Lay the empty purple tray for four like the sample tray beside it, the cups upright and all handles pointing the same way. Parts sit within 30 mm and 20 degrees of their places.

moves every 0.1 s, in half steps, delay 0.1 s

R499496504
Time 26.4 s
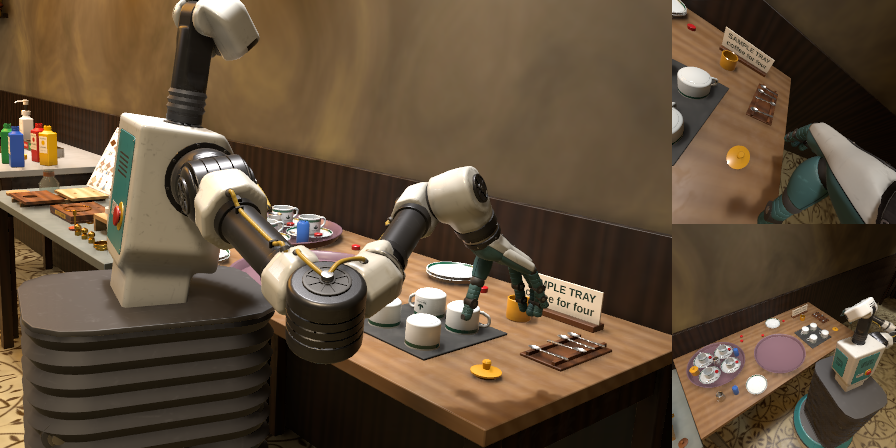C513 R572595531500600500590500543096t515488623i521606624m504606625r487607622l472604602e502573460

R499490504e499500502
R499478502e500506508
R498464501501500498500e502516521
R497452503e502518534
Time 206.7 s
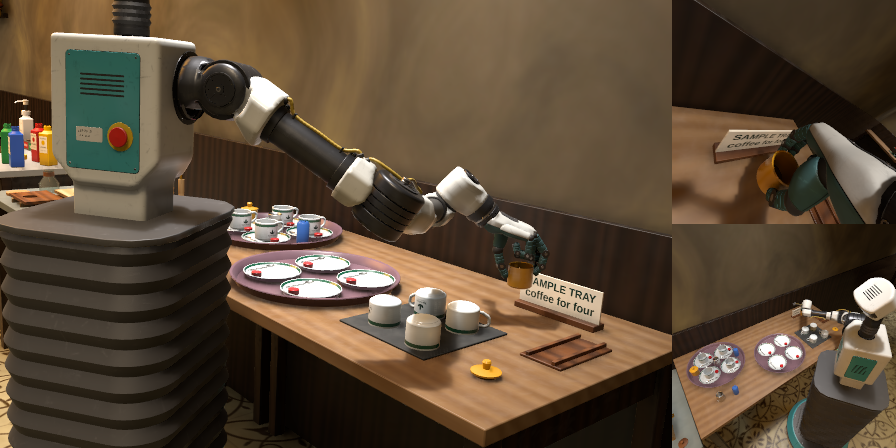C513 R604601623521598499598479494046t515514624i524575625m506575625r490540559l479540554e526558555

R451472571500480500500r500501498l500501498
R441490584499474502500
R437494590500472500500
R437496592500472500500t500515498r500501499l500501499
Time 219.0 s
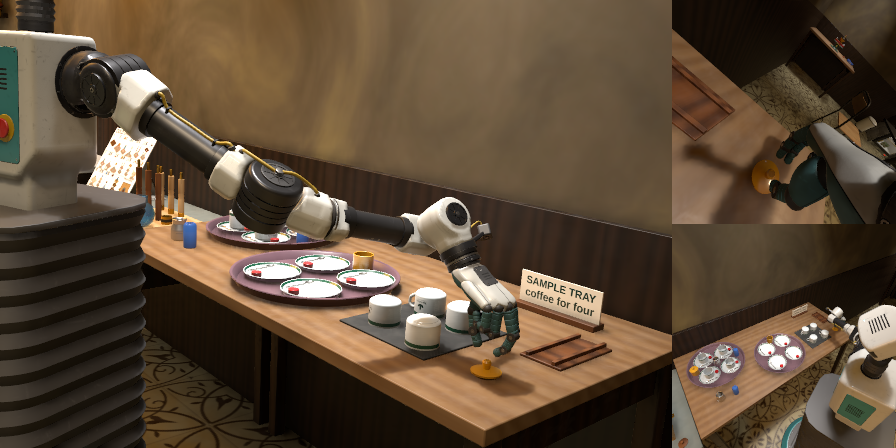C513 R574615546499600500571500429030t515524624i524569625m506569625r490540566l478539560e476555546

R493496502
hold
hold
R496516501
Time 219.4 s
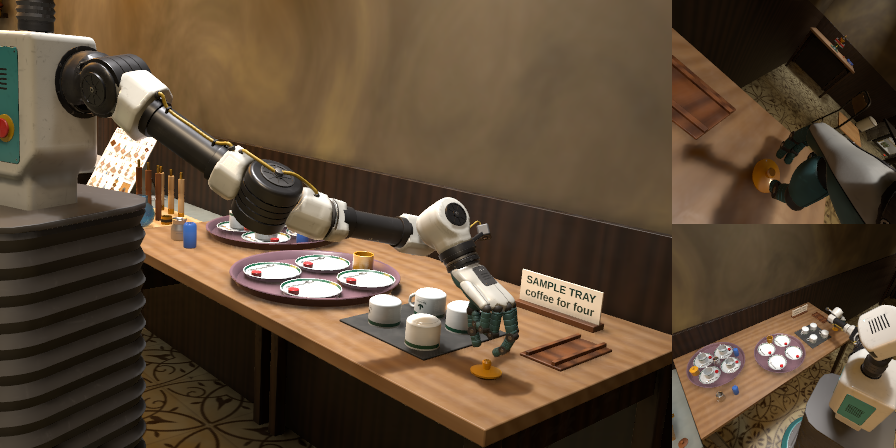C513 R573615546499600500571500429030t515524624i524569625m506569625r490540566l478539560e476555546

R496536501499500498500t500505500i500495500m500496500
R495538503
R496522501i500495500m500496500
R496506501t500504500i500495500m500496500
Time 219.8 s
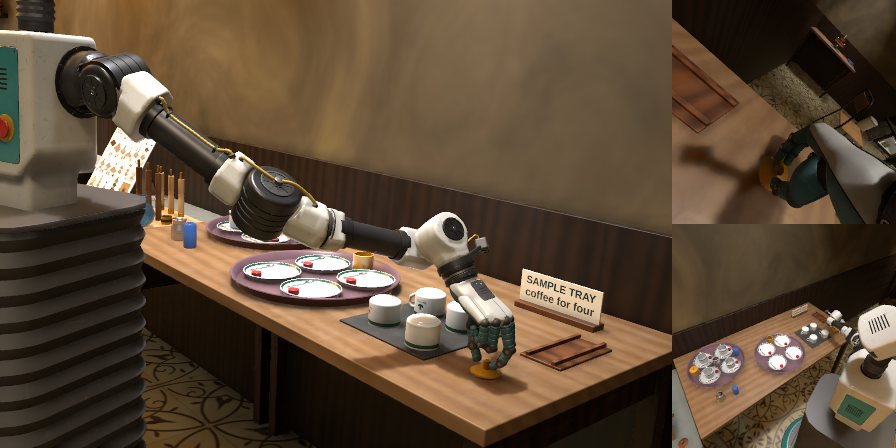C513 R574622546500600500571500429022t515528624i524565625m506566625r490540566l478539560e475559551

Rt500504500i500495500m500496500
Ri500495500m500496500
Rt500504500i500495500m500496500
Rt500504500i500495500m500496500
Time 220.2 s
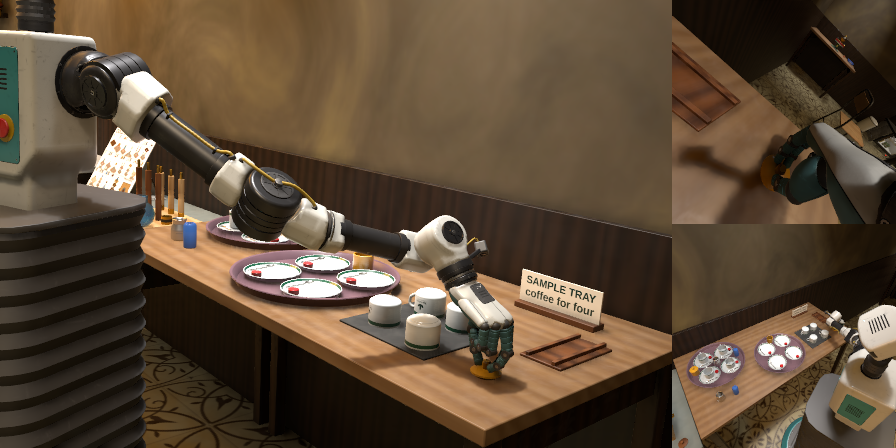C513 R574623546500600500571499430013t515532624i524559626m506561625r490540566l478539560e475560552

Rt500504500i500494500m500496500
R496494501t500499500i500494500m500495500
R496480499t500503499i499498499m500499500
R494460498t500508497i499497498m500498498r500500499l500500499
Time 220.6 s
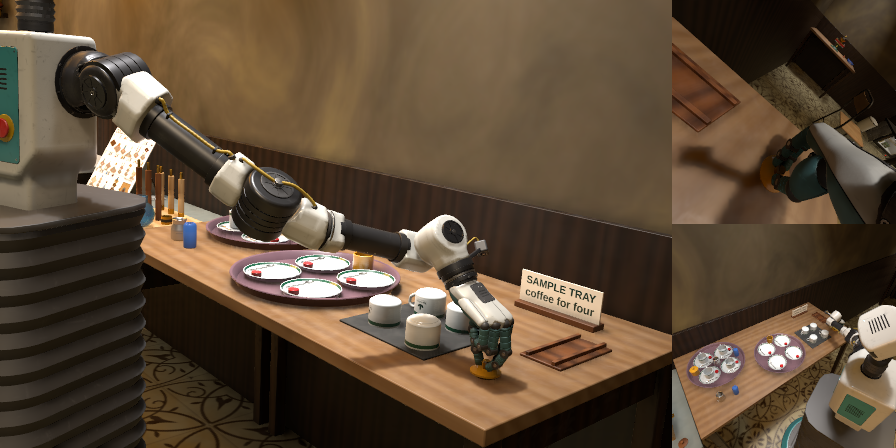C513 R574623546500600500571499429009t515532625i524555626m507557626r490540566l478539560e475560552

R494428498t501514496i499497498m500498498r500500497l501500497
R494404500t501514496i499495498m499496498
R493398510502496501500t502512497m499495498r500500497l501501497
R489412524502490501500t502510497i498494498r500500497l501500497
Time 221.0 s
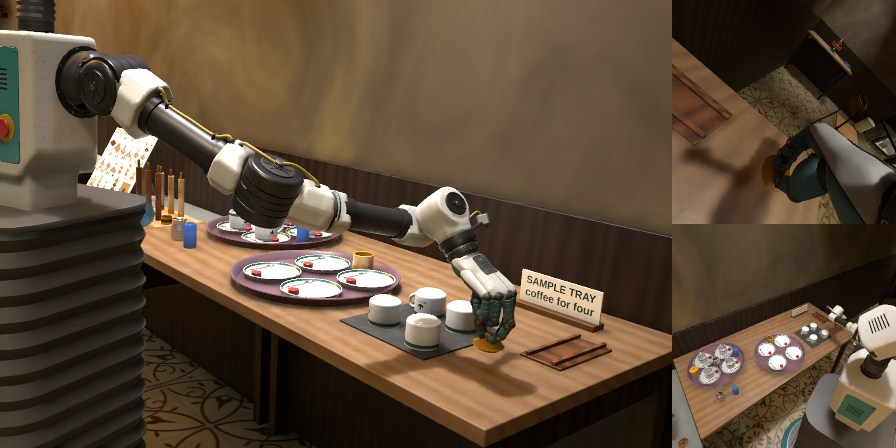C513 R574608546501600499571499430007t515536624i524556626m506558625r490540564l479539557e476552542

R483440549500482500500m500494497r500500497l500500498
R476464572499474502500t501510497i499493498r500500497l500500498
R469484589501468502500
R467492596502466501500r500501497l500501498
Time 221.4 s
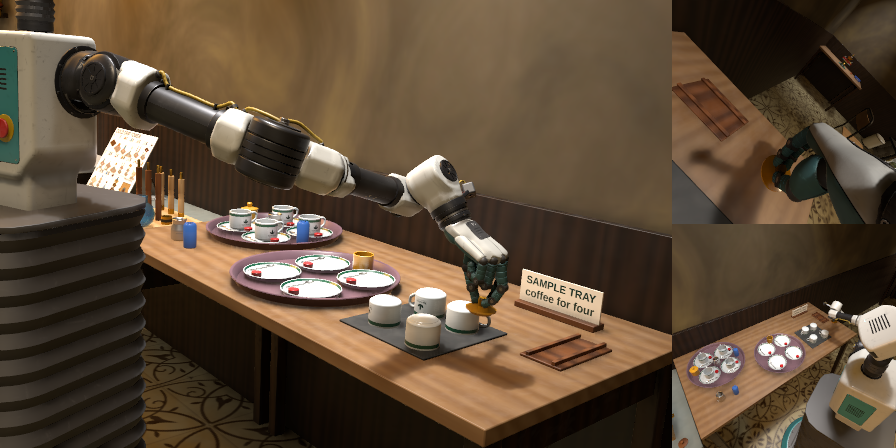C513 R570598558500600500581499441006t515536624i524555626m506558625r490540560l479540554e478535533

R466496598500464500500
R467496601500462500500
R468496599500462500500m500494498r499501498l500501498
R468496599502464501500
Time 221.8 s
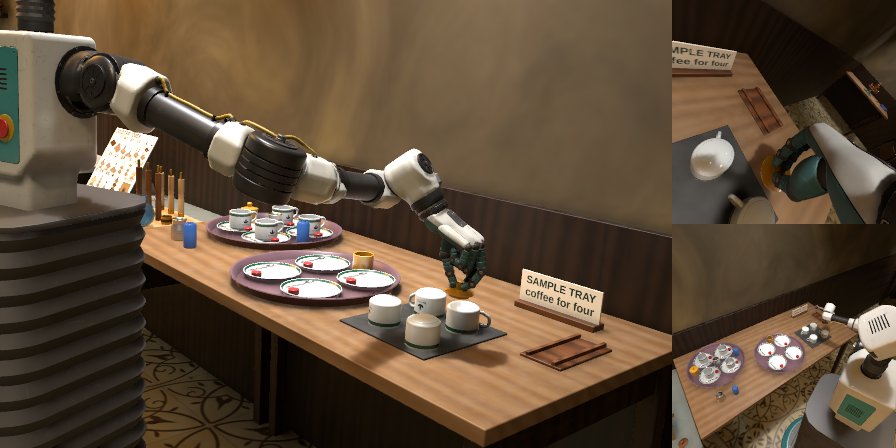C513 R563597582500600500595500468006t515536624i525555626m506558625r490541557l478541552e477545536

R469496601502464501500
R469496601500464500500r500502499
R470498600500464500500
R470498600500462500500
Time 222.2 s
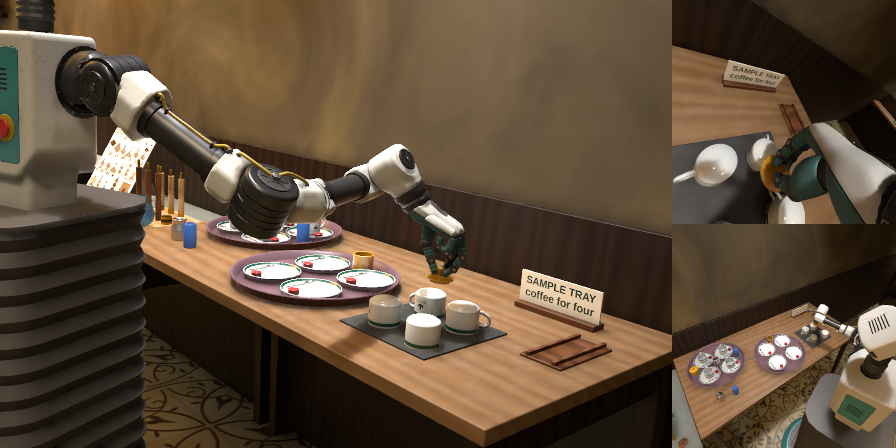C513 R558597600500600500600500490006t515536624i525554626m506558625r490543556l478541551e474557545

R470498600500462500500
R470496591500466500500
R480496559502480501500
R492496520
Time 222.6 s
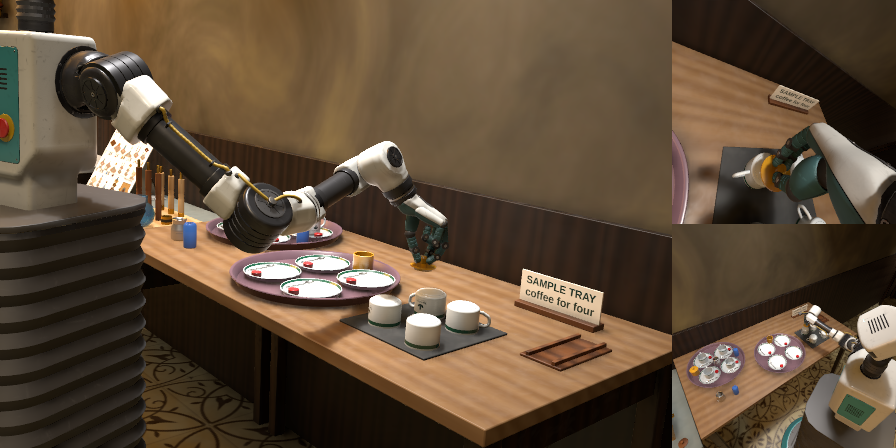C513 R552597620500600500599500516006t515536624i525554626m506558625r490543556l478541551e471568560

R498498499500498500500
hold
hold
hold
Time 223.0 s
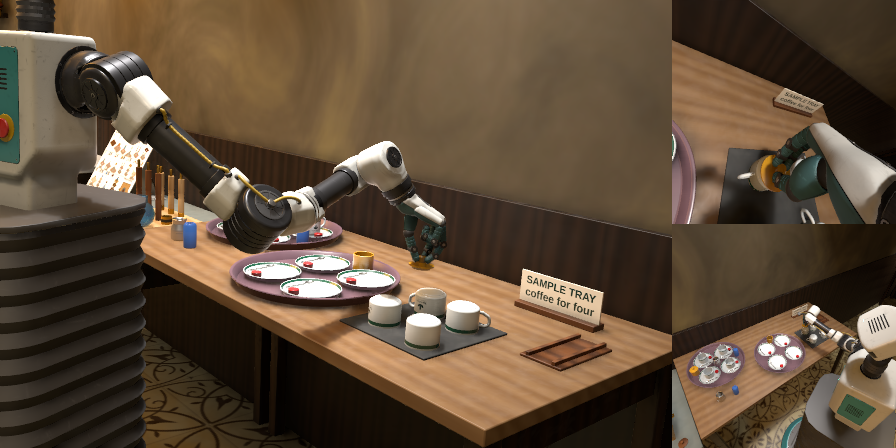C513 R552598621499600500598501517006t515536624i525554626m506558625r490543556l478541551e470569563

hold
hold
R498496499
hold
R498496499
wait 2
B499499503
B498497513
B496494528
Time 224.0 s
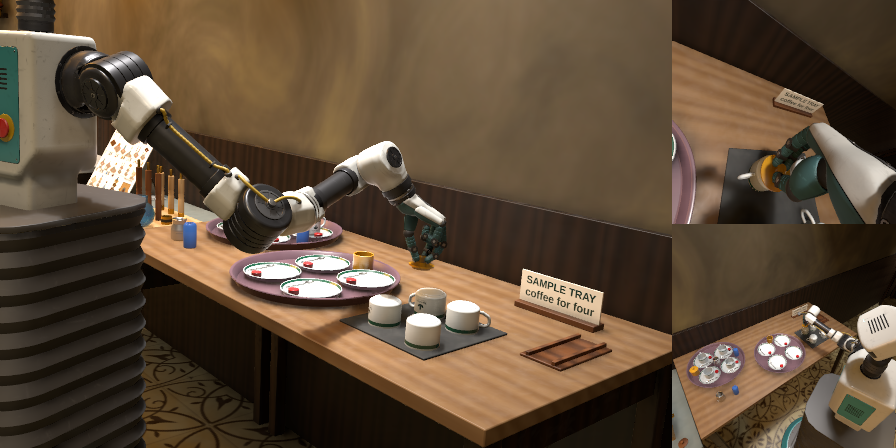C513 R552597621499600500598501518006t515536624i525554626m506558625r490543556l478541551e471569563

B494491542
B492488553
B491485562
B491483570
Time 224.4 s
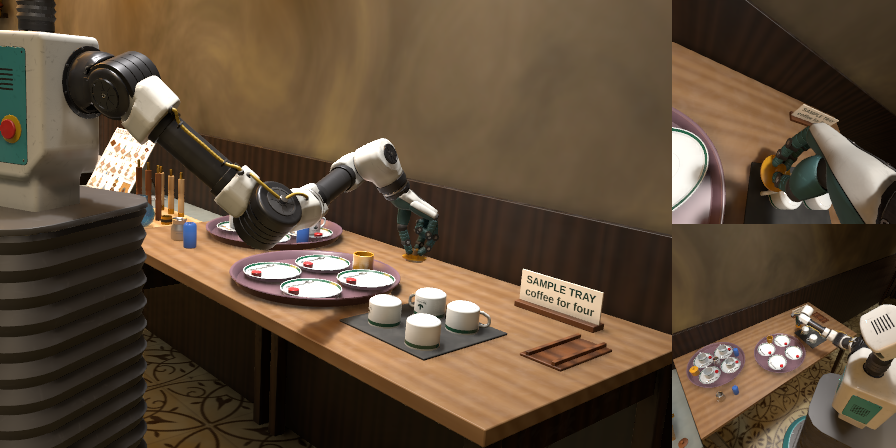C513 R549598639499600500596501529006t515536624i525554626m506558625r490543556l478541551e475568571

B491483572
B490484571
B491485568
B492486561
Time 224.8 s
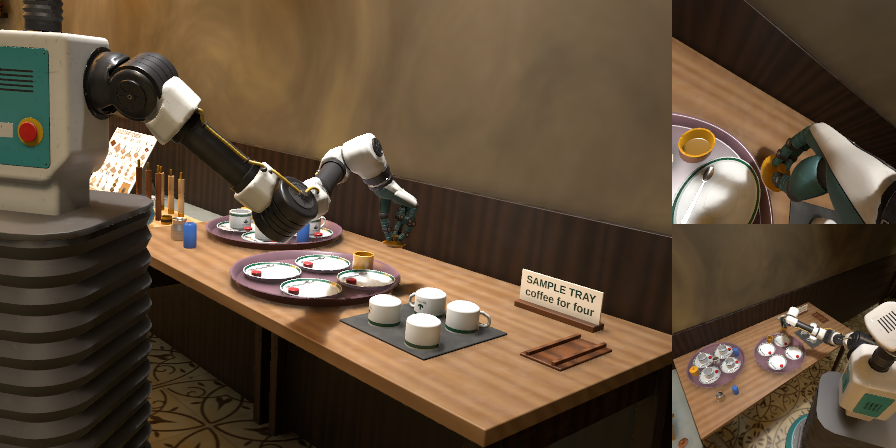C513 R537598673499600500586501551006t515536624i525554626m506558625r490543556l478541551e482569592

B493488551
B494491539
B496494526
B499498511
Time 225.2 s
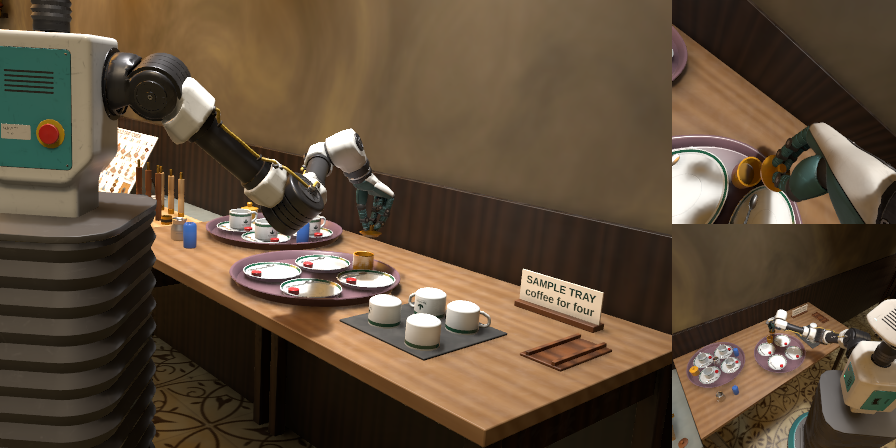C513 R527598692500600499578501563006t515536624i525554626m506558625r490543556l478541551e483569602

hold
hold
Ri497493497m500494497
hold
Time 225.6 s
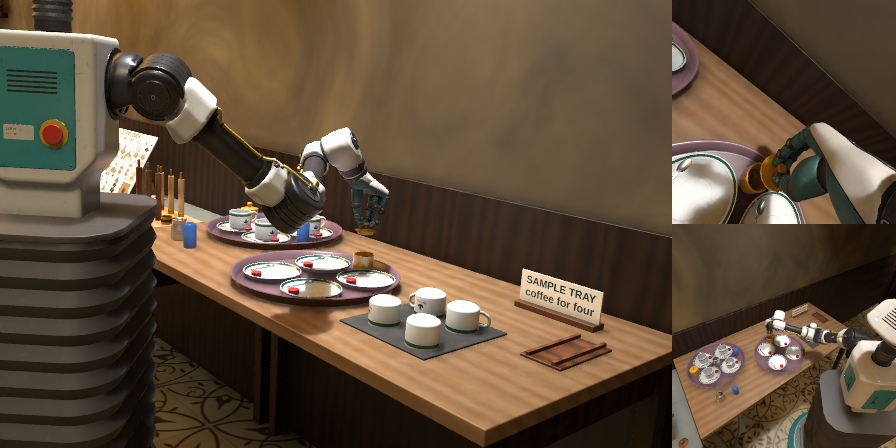C513 R525597694500600500577501564006t515536624i525554626m506558625r490543556l478541551e483569603

hold
hold
Rt502509498i499495498m500495498
Rt501507498m500496498
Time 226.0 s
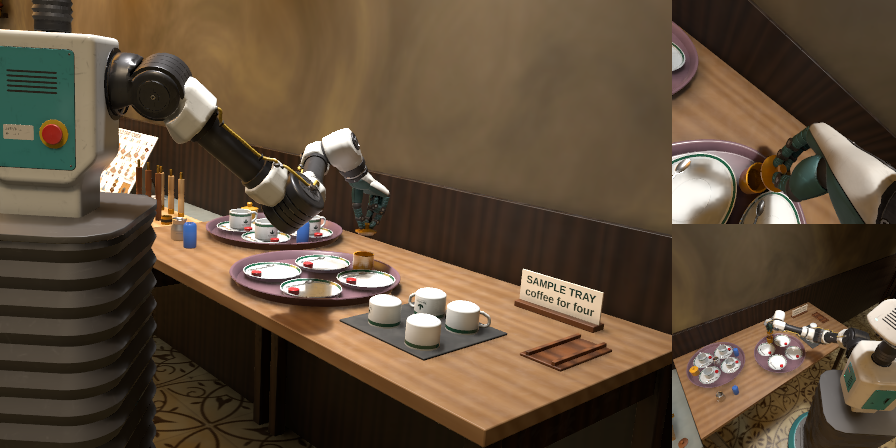C513 R526598694500600500577501563006t515535624i524554625m506558625r490543556l478541551e483569602

Ri499496498
hold
R498502499502500492500
R496516501508500480500
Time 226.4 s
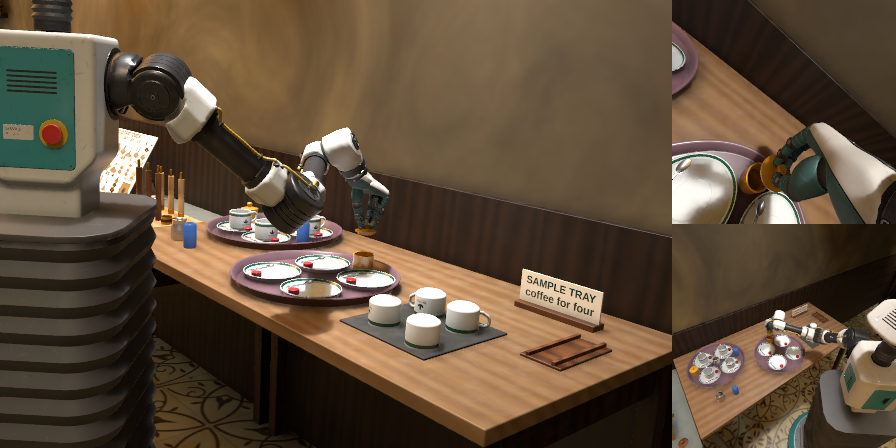C513 R526597694500600500577500563006t516535624i524555625m507558625r490543556l478541551e483569602

R492532500511500476500
R492544498510500482500
R492544498505500491500
R494532498501500496500
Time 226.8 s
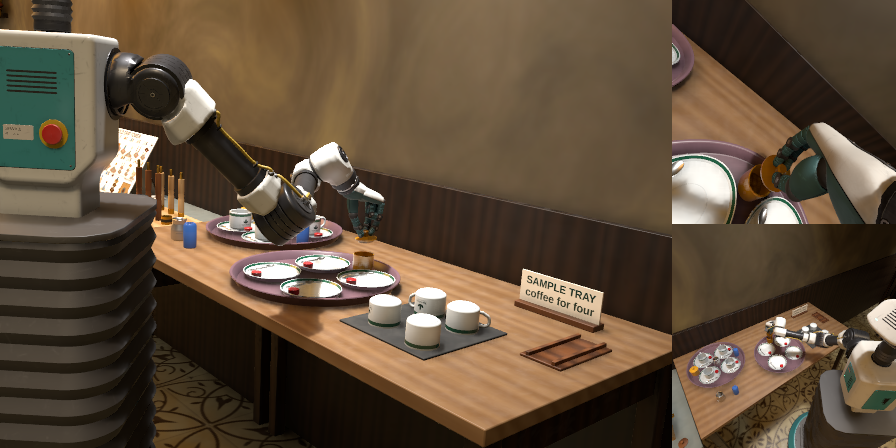C513 R525604694513599506576486563006t516535624i524555625m507558625r490543556l478541551e479574599

R498518499
R498510499
R495504496
R493500496
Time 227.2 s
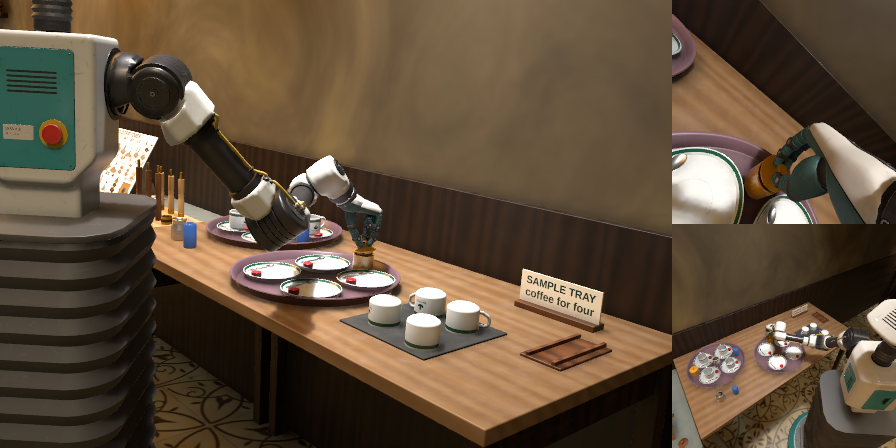C513 R525610694515599506576485563006t516535624i524555625m507558625r490543556l478541551e476577598

R492498498
R494498498499500504500
R498498499497500511500
R506500502494500519500
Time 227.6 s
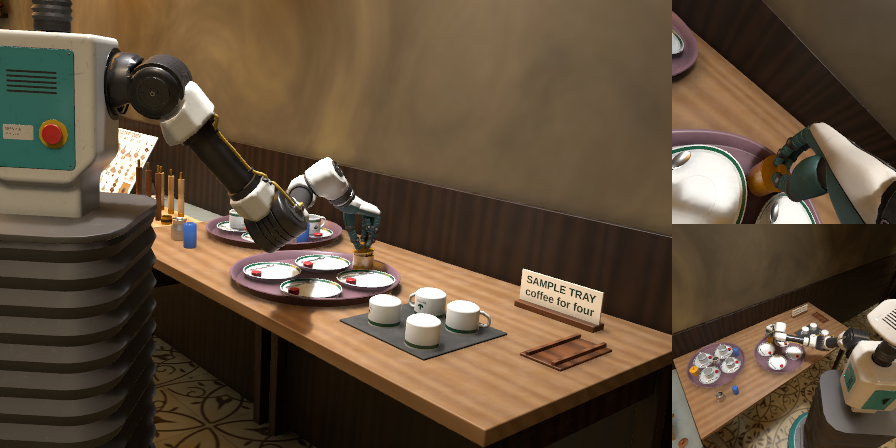C513 R524611694514599506576486563006t516535624i524555625m507558625r490543556l478541551e476577598

R508500502494500521500
R504498501
hold
hold
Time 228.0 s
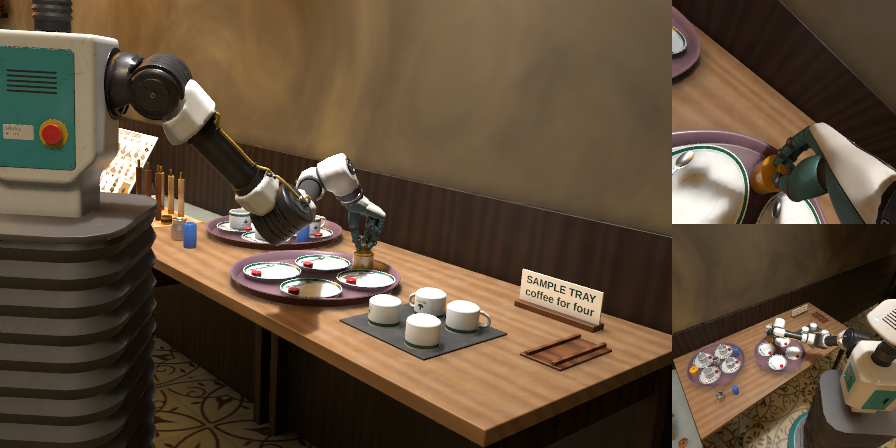C513 R525611694501600502577498563006t516535624i524555625m507558625r490543556l478541551e478574601

hold
R499496498
hold
hold
R499496498
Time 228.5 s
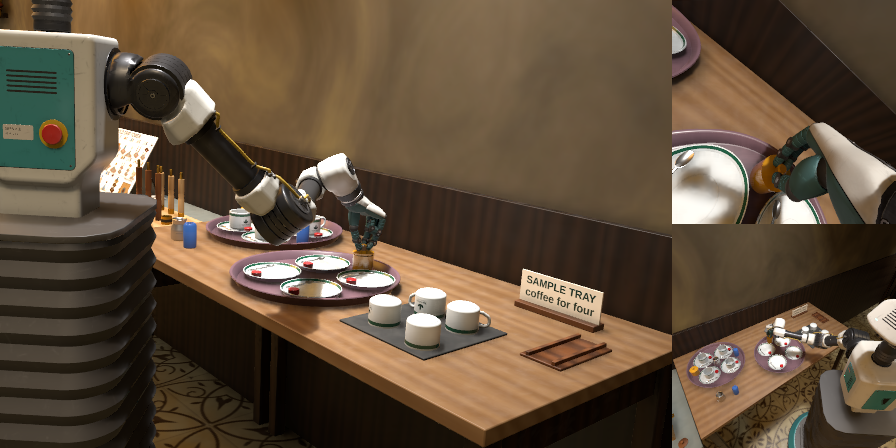C513 R525611694502600502577497563006t516535624i524555625m507558625r490543556l478541551e478574601

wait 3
Rt500504499i499498500m500498499
Rt500501500i500499500m500499500
Rt500498500i500502500m500502500
Rt500496500i500504500m500504500
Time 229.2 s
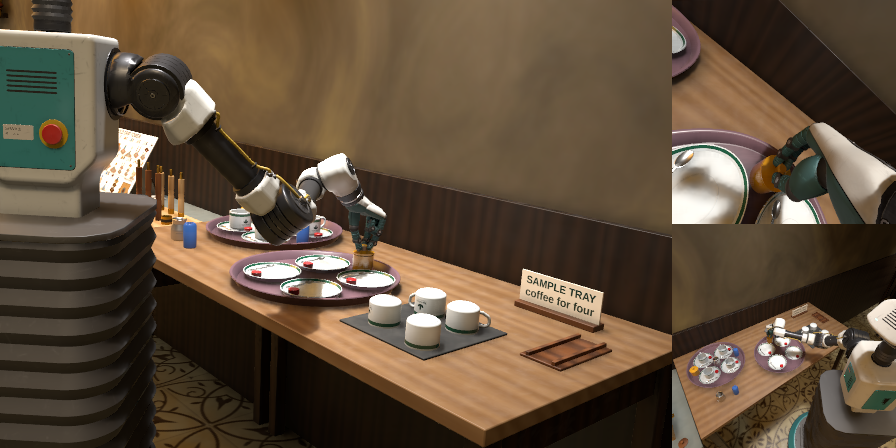C513 R525611694502600502577497563008t516534625i524556626m507558625r490543556l478541551e478574601

Rt500492499i501511500m500508499r500499502l500499501
Rt500493500i500510500m500508500r500498504l500499503
Rt500497500i500506500m500504501r500497505
Rm500501501r500499506l501499506
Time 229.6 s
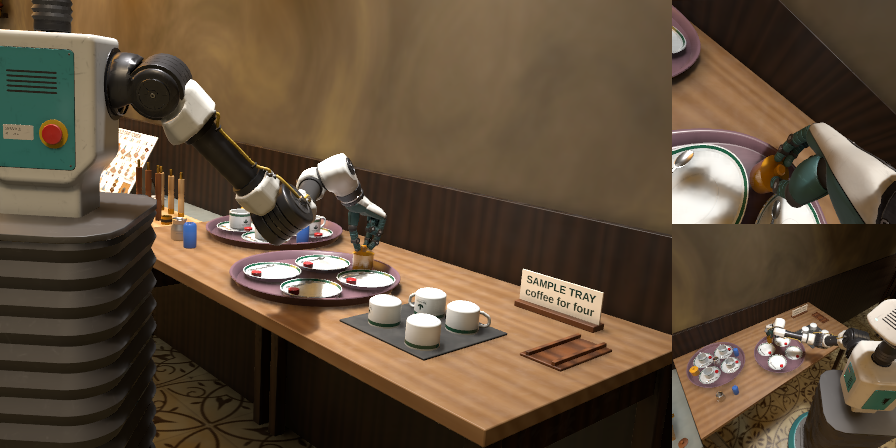C513 R525611694502600502577497563023t515527624i524565626m507566625r490542558l478540552e478574601

R498486499l500500504
R498468499r500501503l500500503
R493446502502498501500t500490500i500510500m500509500r500500502l500500502
R482430505501496502500t500483500i500517500m500517500r500500502
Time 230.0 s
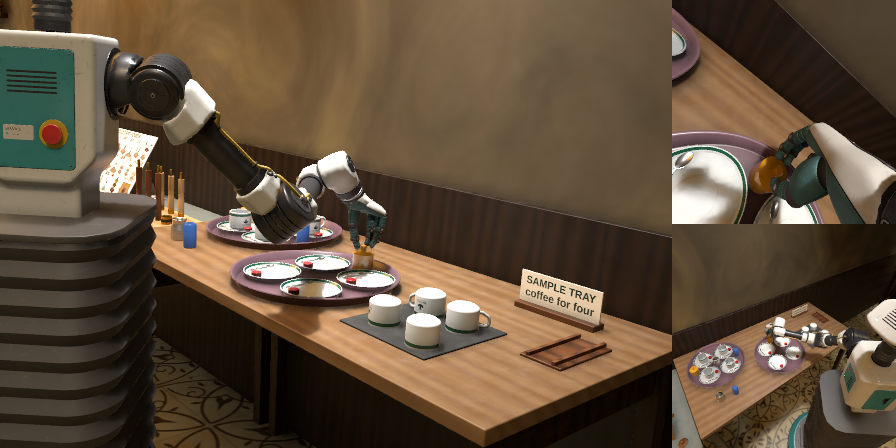C513 R525607694502600502577497563025t515527624i524567626m507567626r490541564l478540557e480572601

R460434513501488504500
R430464525502478509500r500499501
R407490532500470513500l501499501
R399500536500466513500
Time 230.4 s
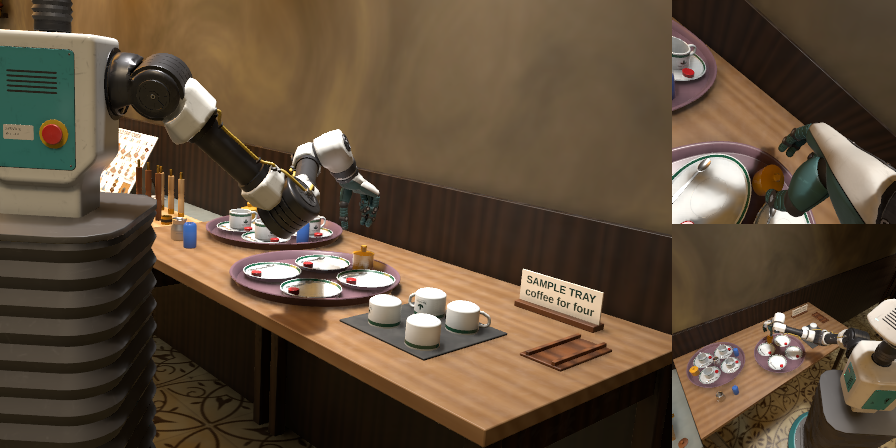C513 R517598697498600503572499570057t515511624i524583626m507583626r490541566l478540559e481571602

R397500538502466513500
R397500538502466513500
R399498536502468513500
R399498536502468513500
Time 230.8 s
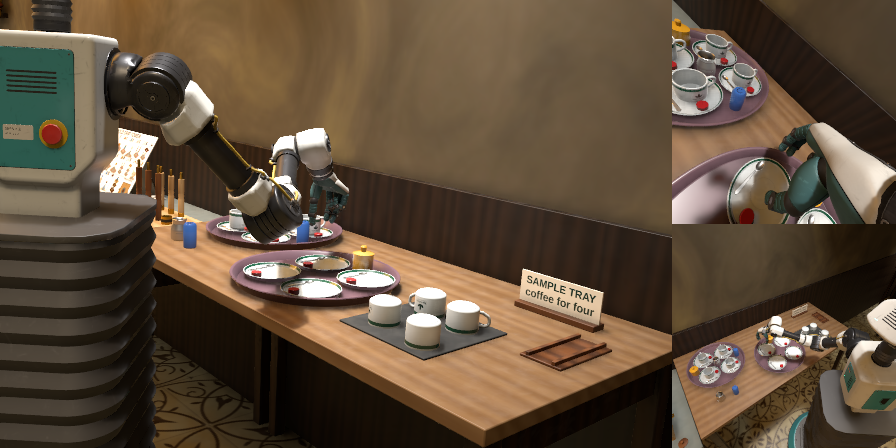C513 R495598705488599502552504585058t515510624i524583626m507584626r490540566l479539560e472576608

R399500536502468513500
R399500536502468513500
R401498537502466513500
R399500538502466513500
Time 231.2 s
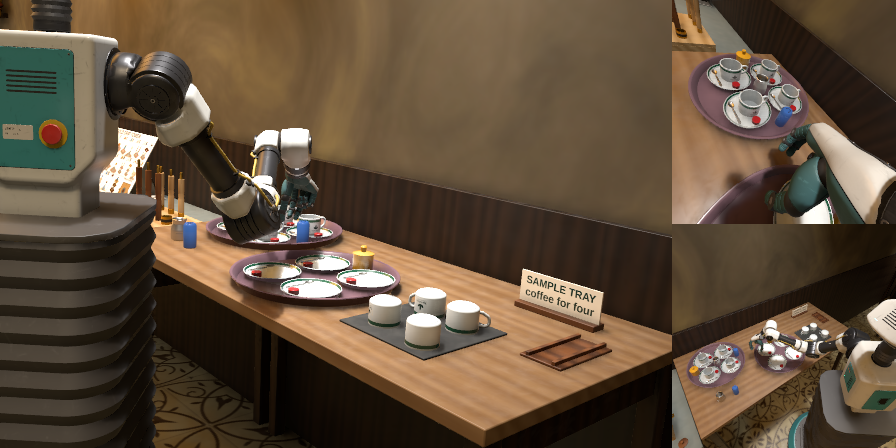C513 R471599714477597499527507596058t515510624i524583626m507584626r490540566l479539560e458580619

R401500537502468513500
R399500536502468513500
R397498538503468511500
R399498538503468511500
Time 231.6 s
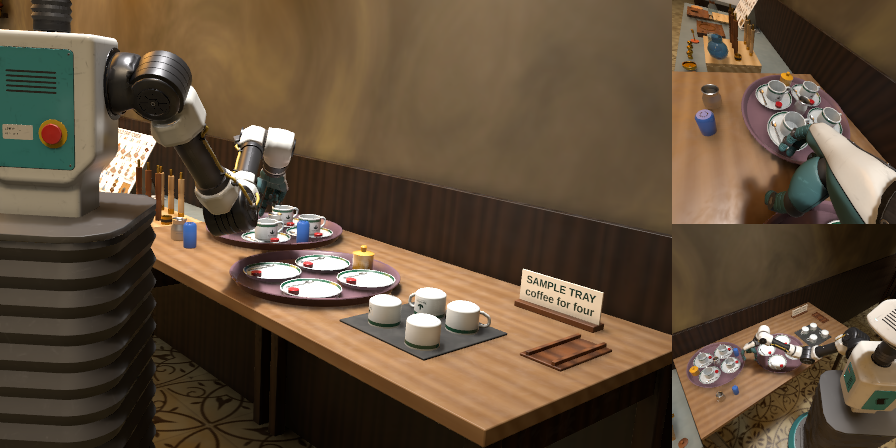C513 R452599721470595495505507600058t515510624i524583626m507584626r490540566l479539560e449579626

R399498536504468514500
R399500536504468514500
R399500536502468513500
R397498538502466513500
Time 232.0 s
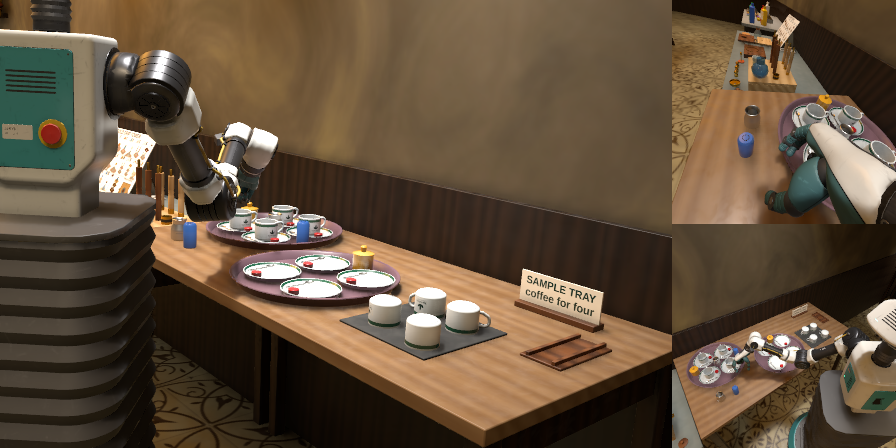C513 R431600729463592489481505598058t515510624i524583626m507584626r490540566l479539560e438574636

R408506535503470511500
R427522526504478507500
R454528515503486505500
R480516504
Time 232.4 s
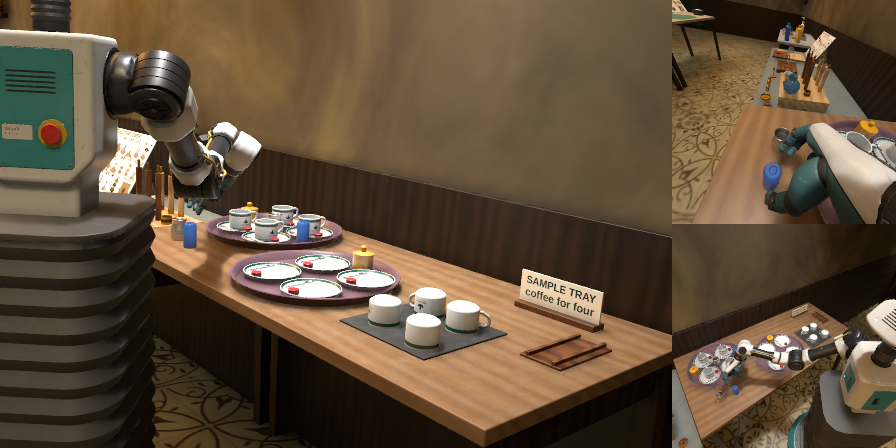C513 R412603737459589481460501592058t515510624i524583626m507584626r490540566l479539560e429564646

hold
R499496498
hold
R497512497
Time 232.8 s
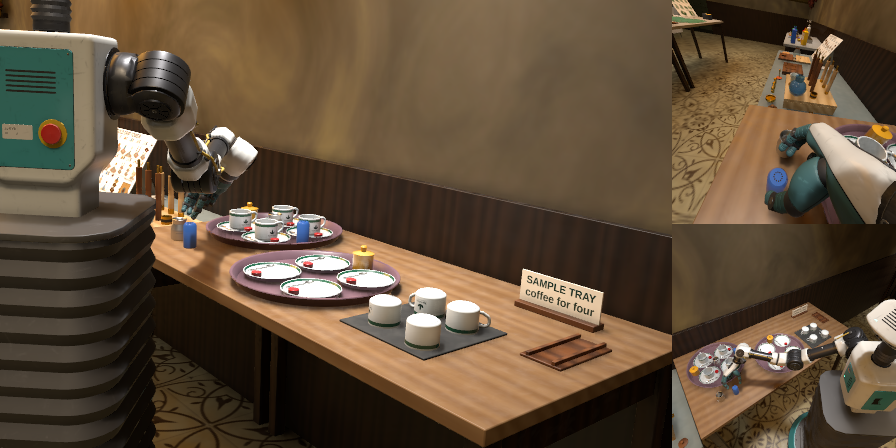C513 R409605737458589481457500591058t515510624i524583626m507584626r490540566l479539560e428563647

R499542496
R500558494t500512500i500490500m500489500
R499544496t500513500i500488500m500488500
R499522498t500512500i500488500m500487500
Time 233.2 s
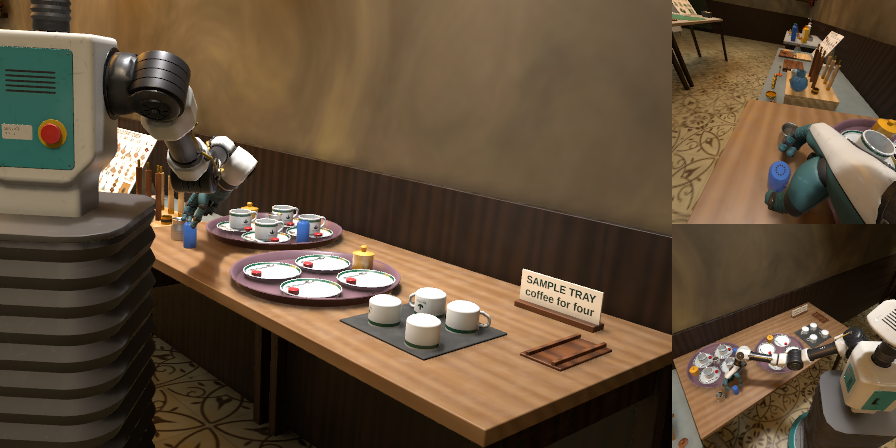C513 R409613737458589480458500591054t515512625i524581626m507581626r490540566l479539560e428562647

Rt500510500i500491500m500489500
Rt500508500i500494500m500494500
Rt500500499i499498499m499498499
Rt500506498i499496499m499496498r500500499l500501499
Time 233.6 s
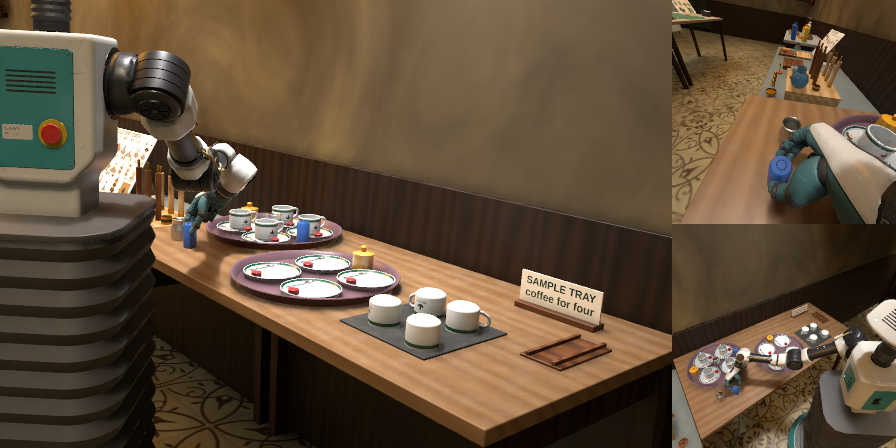C513 R409616737458589481458500591031t516523625i524569626m507569627r490540566l479539560e428562647

Rt500512497i499494498m499494497r500500497l500500497
Rt501515496i499493498m500493497l501500497
R499488498t501512497i499495499m500494498r500500497l501500497
R498470499t501511498r500500497l501501497
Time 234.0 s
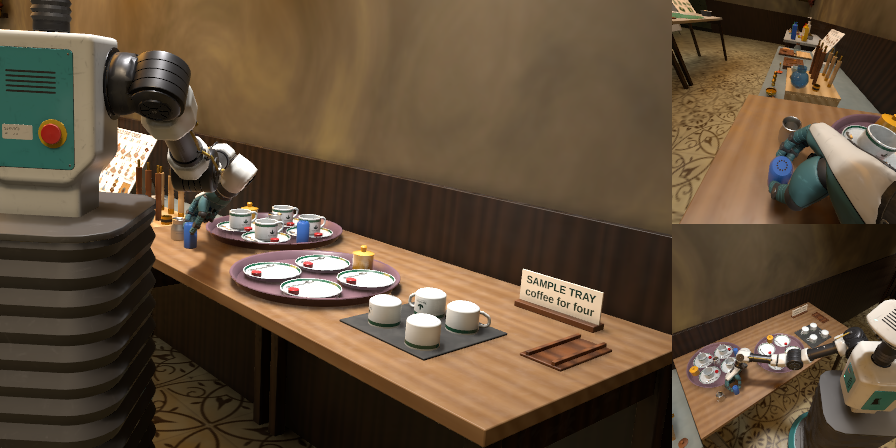C513 R409616737459589481458500591030t515523624i524568625m506568625r490540564l479539557e428562647

R498442499r500500497
R499410498t500510498r500500497l500500498
R503398489500498500500t500512498i500494499r500500497l500500498
R512412474500494500500t501514497m500493498l500500498
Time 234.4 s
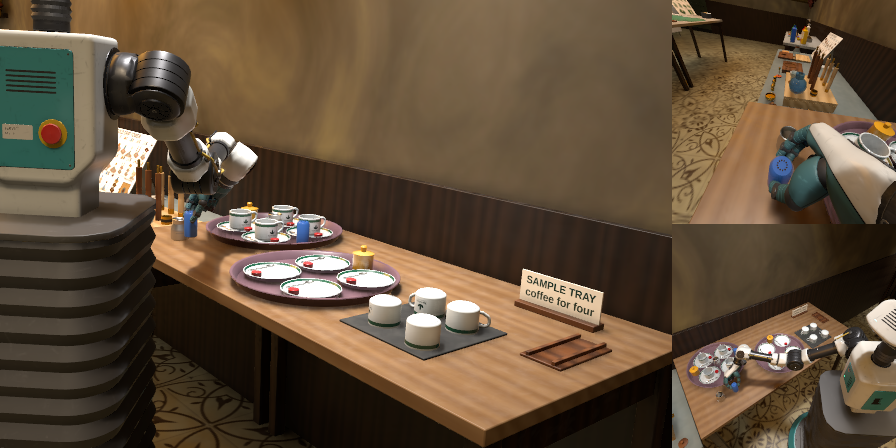C513 R409605737459589481458500591030t515523624i524568625m506569625r490540560l479540554e428563646

R527436454498488499500t501515497i499493499r500501498l500501498
R542464431498482499500i499493498
R553484416500480500500m500492498l500501499
R558494407500476500500r499501499l500501499
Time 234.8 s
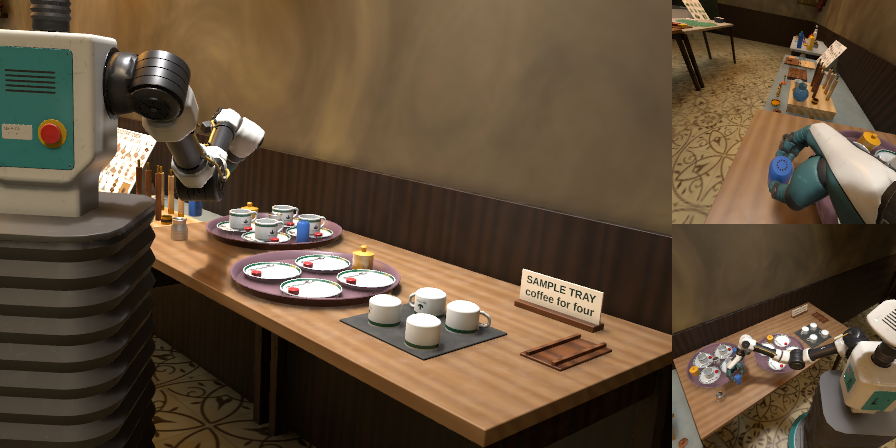C513 R415592728461589478451500587030t515524624i524568626m506569626r491540558l479541552e433568643

R561496403499474502500
R561498403498474501500
R559498403498476499500r500502499
R559498403500476500500
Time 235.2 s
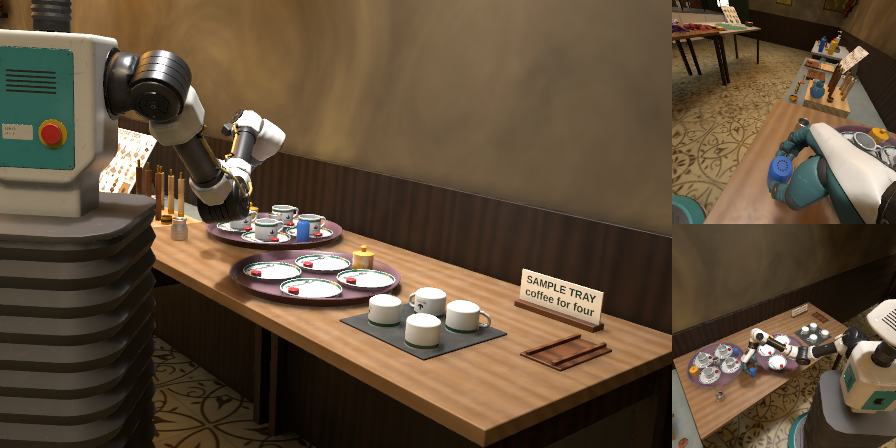C513 R428591708465589472437500578030t515524624i524567625m506569626r490541557l478541551e448575631

R559498403499476502500
R561498402498476501500
R561496403498476501500
R561496403499474502500
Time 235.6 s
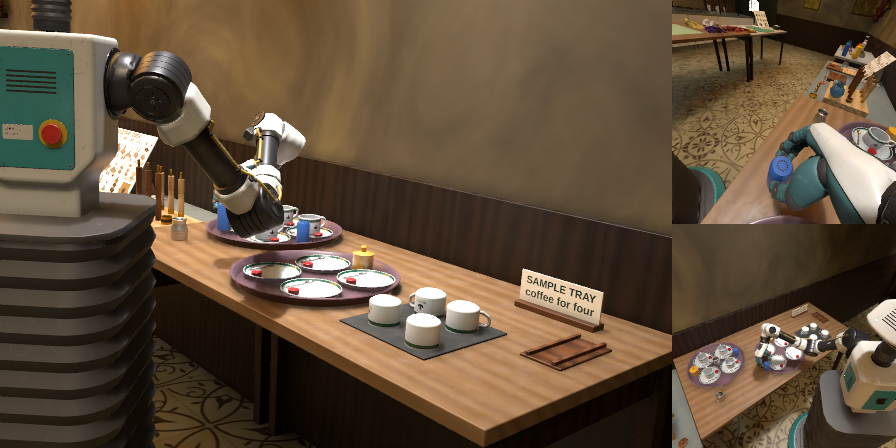C513 R441592688471589466425500566030t515524624i524567625m506569626r490543556l478542551e466576616

R558496405499474502500
R558498405500476500500
R558498407500478500500
R557500409499478502500
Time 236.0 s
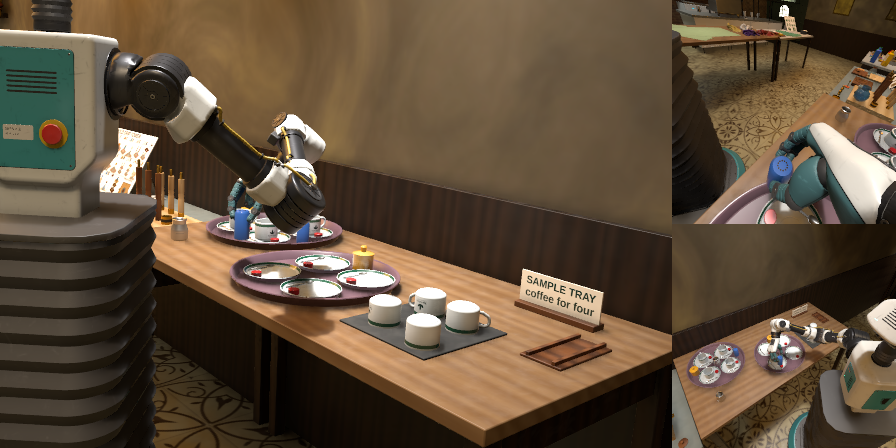C513 R455592665479590461413501549029t515524624i524567625m506569626r490543556l478542551e491562594

R552508418498480501500
R540524437498484499500
R525542458500490500500
R513560477500494500500
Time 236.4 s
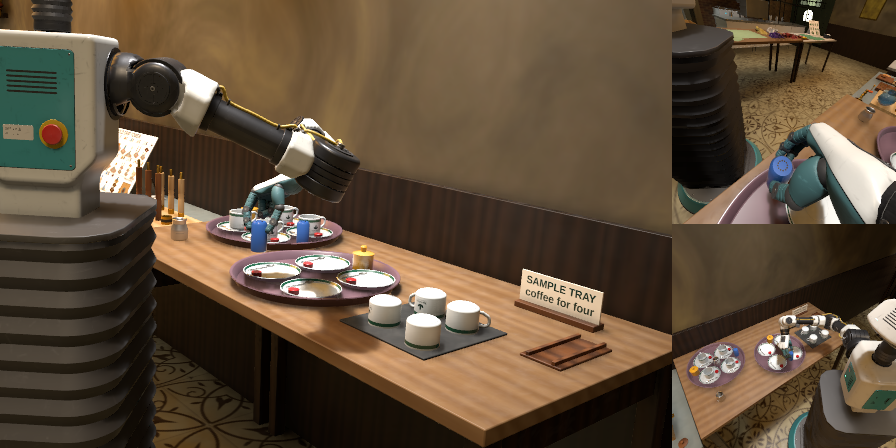C513 R465594651483589458407501538029t515524624i524567625m506568626r490543556l478542551e500548585

R505570491
R499570498
R498558499
R498540499
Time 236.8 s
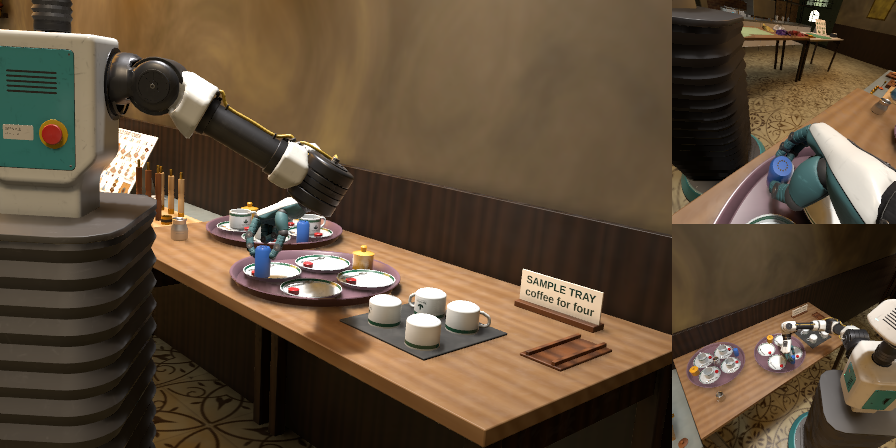C513 R467609648484589458407500536029t515524624i524567625m506568626r490543556l478542551e496557583

R498520499
hold
hold
Rt502515496
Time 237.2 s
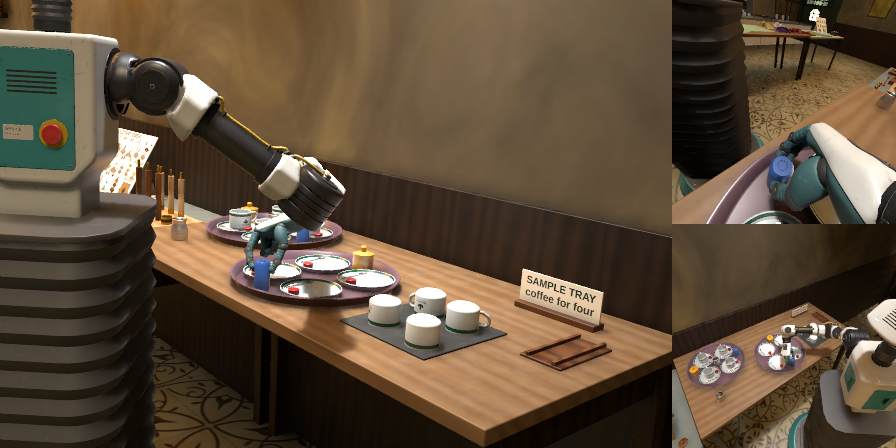C513 R467615647484589458407500536029t515524624i524567625m506568626r490543556l478542551e492562584

hold
hold
hold
R498498501
hold
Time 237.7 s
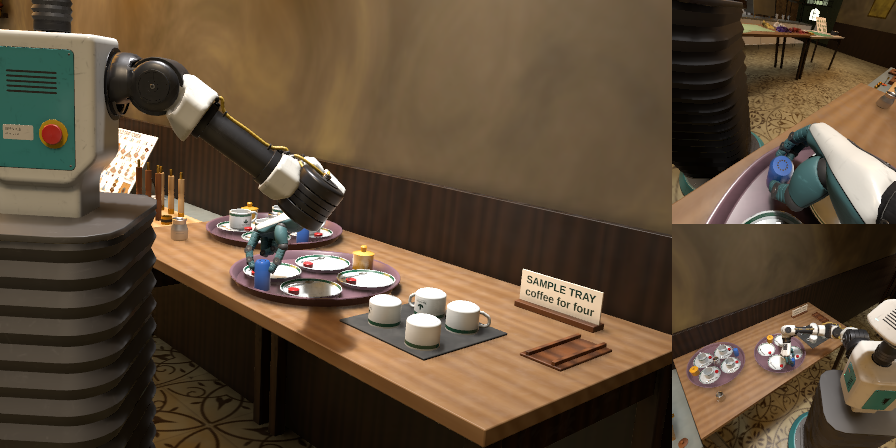C513 R467615647484589458407500536029t516524624i524568625m506569626r490543556l478542551e492562584

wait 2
Rt501508498i499496499m500495498
Rt500501500i500499500m500499500
Rt500498500i500502500m500502500
Rt500497500i500504500m500504500
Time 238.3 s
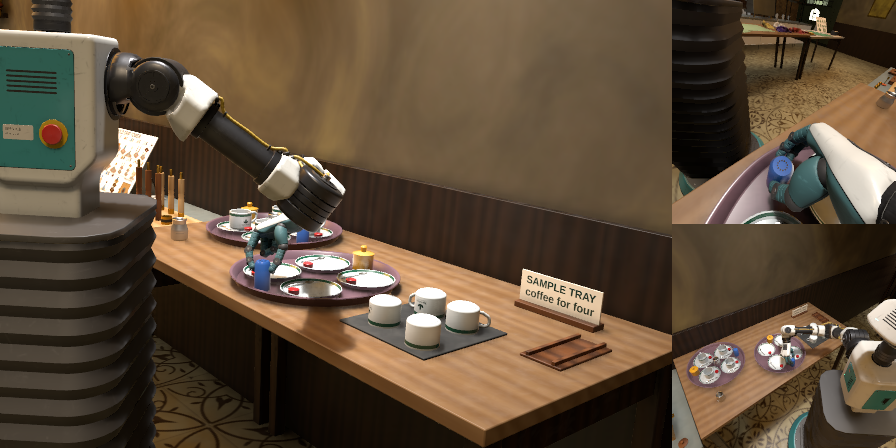C513 R467615648484589458407500536031t516523624i524568625m507569626r490543556l478542551e492563584

Rt500492500i500511500m500511500r500499502l500499501
Rt500491500r500500504l500499503
Rt500495500m500506499r500499504l500498506
Rr500498506l501499505
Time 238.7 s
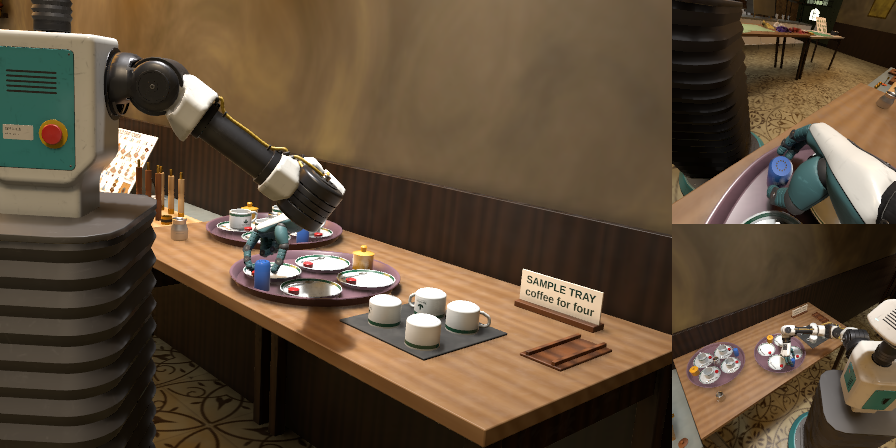C513 R467615648484589458407500536047t515515624i524577626m507578626r490542558l478541552e492563584

Rl500500502
Ri499500500r500499505l500500502
R498488501r500500502l500500502
R498466501r500500502
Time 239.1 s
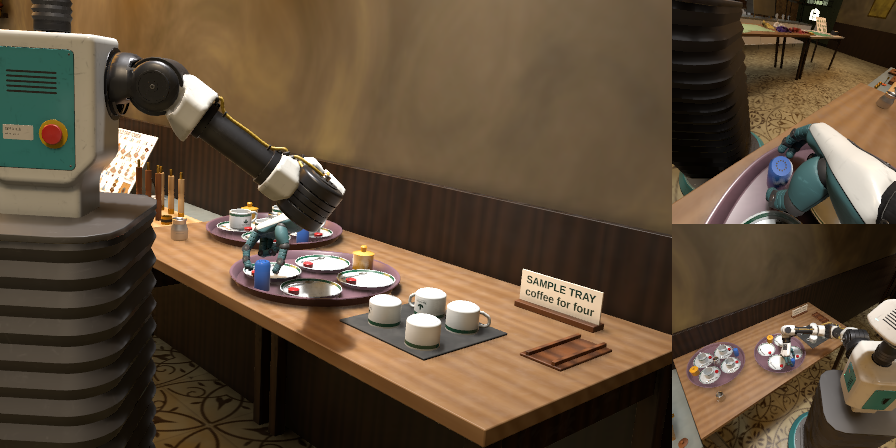C513 R467615648484589458407500536051t515514624i524579626m507580625r490540564l478540557e492563584

R498444506t500492500i500508500m500508500l501500501
R497428516502502499500l501500501
R492434539509504497500
R489460572515508492500
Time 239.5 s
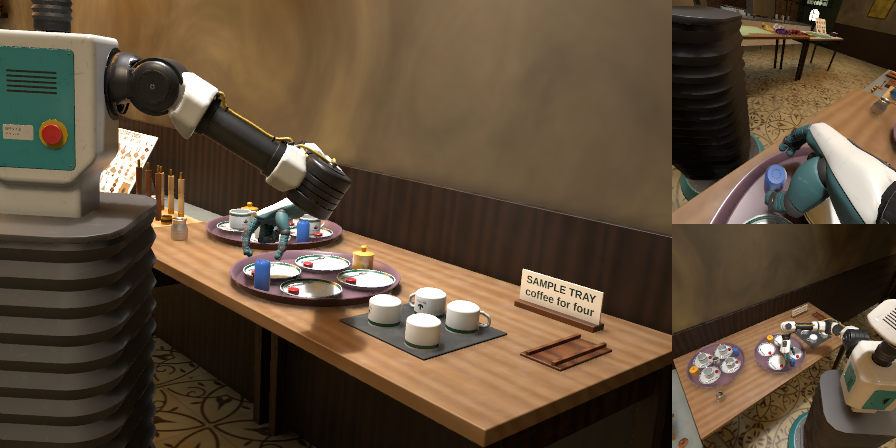C513 R467605649485590459407501536062t515508624i524585626m507585625r490540566l479539559e497556585

R485488596519512491500
R484498608520514489500
R486500609522514488500
R484500606522512488500
